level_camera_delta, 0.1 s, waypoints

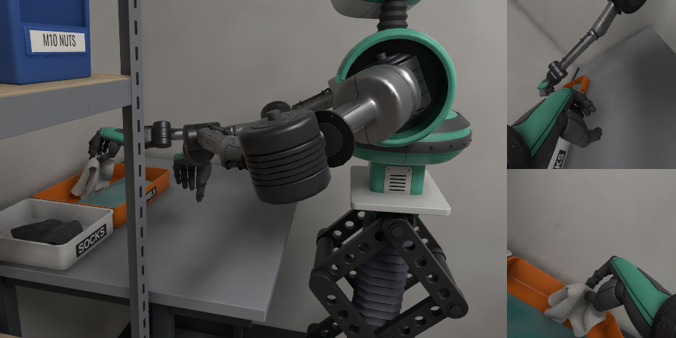R -444 340 1153, -62 77 14, -76 -63 16, 2, tips 13 35 124, 21 51 126, 10 54 127, -13 49 122, -27 49 109. L -114 339 915, -7 97 22, 26 23 -94, 33, tips 15 -23 124, 21 -71 126, 5 -71 125, -12 -71 121, -28 -73 109. Base. Camera 470, 2 29 96, 100 -5 0

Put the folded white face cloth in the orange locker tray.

R512508492500501499498t507536482i498479489m496485492r500498499 L501500499500500500501t500501500i500499500m500500499r500500500l500500500 B500500500
